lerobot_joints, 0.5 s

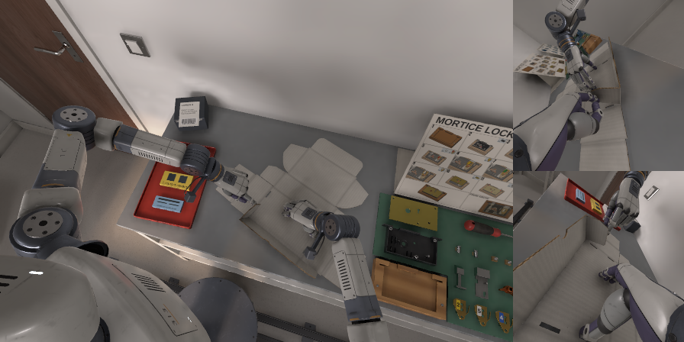R joints 47 35 -65 89 84 -59 -50, 508 -74 15, 2 2 -100, 3 100 2, 96, tips 16 -9 123, 21 106 124, 4 107 125, -13 107 122, -28 104 102. L joints 62 58 -91 117 65 -36 -8, 446 135 54, 10 0 -100, -36 93 -4, 0, tips 32 -78 95, 28 -109 122, 5 -40 64, -10 -38 59, -22 -37 54. Torso joints 778. Base. Camera 246 -159 946, 31 31 -90, 65 -76 -4
{"right_j1.pos": 47.1, "right_j2.pos": 34.9, "right_j3.pos": -65.2, "right_j4.pos": 88.6, "right_j5.pos": 83.8, "right_j6.pos": -58.5, "right_j7.pos": -50.1, "right_grip.pos": 100, "right_thumb_x.pos": 15.7, "right_thumb_y.pos": -9.5, "right_thumb_z.pos": 122.5, "right_index_x.pos": 21.1, "right_index_y.pos": 105.7, "right_index_z.pos": 124.2, "right_middle_x.pos": 4.1, "right_middle_y.pos": 106.6, "right_middle_z.pos": 125.0, "right_ring_x.pos": -12.5, "right_ring_y.pos": 106.7, "right_ring_z.pos": 121.6, "right_little_x.pos": -28.1, "right_little_y.pos": 104.4, "right_little_z.pos": 102.2, "left_j1.pos": 62.5, "left_j2.pos": 57.7, "left_j3.pos": -91.4, "left_j4.pos": 116.6, "left_j5.pos": 65.0, "left_j6.pos": -35.8, "left_j7.pos": -8.1, "left_grip.pos": 0, "left_thumb_x.pos": 32.3, "left_thumb_y.pos": -77.7, "left_thumb_z.pos": 94.6, "left_index_x.pos": 28.0, "left_index_y.pos": -108.6, "left_index_z.pos": 122.0, "left_middle_x.pos": 5.3, "left_middle_y.pos": -40.1, "left_middle_z.pos": 64.1, "left_ring_x.pos": -10.0, "left_ring_y.pos": -38.0, "left_ring_z.pos": 58.8, "left_little_x.pos": -22.2, "left_little_y.pos": -37.1, "left_little_z.pos": 54.2, "t1.pos": 777.9, "forward.pos": 0.0, "left.pos": 0.0, "turn_left.pos": 0.0}

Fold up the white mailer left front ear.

{"right_j1.pos": 47.3, "right_j2.pos": 34.5, "right_j3.pos": -66.2, "right_j4.pos": 87.7, "right_j5.pos": 82.7, "right_j6.pos": -59.6, "right_j7.pos": -49.5, "right_grip.pos": 89, "right_thumb_x.pos": 15.2, "right_thumb_y.pos": -7.6, "right_thumb_z.pos": 122.9, "right_index_x.pos": 21.1, "right_index_y.pos": 105.6, "right_index_z.pos": 124.3, "right_middle_x.pos": 5.4, "right_middle_y.pos": 95.2, "right_middle_z.pos": 127.6, "right_ring_x.pos": -12.6, "right_ring_y.pos": 106.7, "right_ring_z.pos": 121.6, "right_little_x.pos": -28.1, "right_little_y.pos": 104.4, "right_little_z.pos": 102.2, "left_j1.pos": 64.5, "left_j2.pos": 52.4, "left_j3.pos": -94.3, "left_j4.pos": 118.8, "left_j5.pos": 68.1, "left_j6.pos": -39.8, "left_j7.pos": -6.2, "left_grip.pos": 0, "left_thumb_x.pos": 32.8, "left_thumb_y.pos": -77.7, "left_thumb_z.pos": 94.4, "left_index_x.pos": 28.9, "left_index_y.pos": -112.8, "left_index_z.pos": 120.3, "left_middle_x.pos": 5.3, "left_middle_y.pos": -40.3, "left_middle_z.pos": 64.8, "left_ring_x.pos": -10.0, "left_ring_y.pos": -38.0, "left_ring_z.pos": 58.7, "left_little_x.pos": -22.1, "left_little_y.pos": -37.2, "left_little_z.pos": 54.1, "t1.pos": 776.2, "forward.pos": 0.1, "left.pos": -0.1, "turn_left.pos": 0.0}
